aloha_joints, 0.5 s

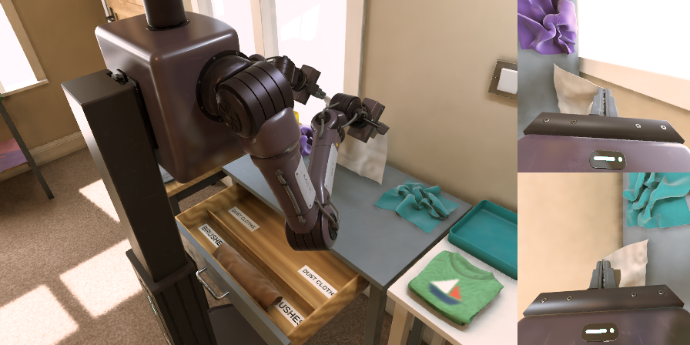R joints 9 13 -34 108 31 -63 -84, 588 -108 1026, 77 0 -64, -64 0 -77, 2. L joints 25 36 -39 113 -24 -69 -17, 589 135 1061, 77 0 -64, 64 0 77, 2. Torso joints 848. Base. Camera -241 -682 1613, 45 67 -59, 79 -61 -10
[0.438, 0.636, -0.678, 1.979, -0.411, -1.203, -0.302, 0.02, 0.161, 0.229, -0.591, 1.888, 0.534, -1.108, -1.466, 0.02, 0.848, 0.000, 0.000, 0.000]

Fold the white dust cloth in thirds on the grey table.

[0.276, 0.595, -0.595, 2.004, -0.523, -1.239, -0.268, 0.03, 0.078, 0.232, -0.587, 1.897, 0.512, -1.178, -1.449, 0.03, 0.848, 0.000, 0.000, 0.000]
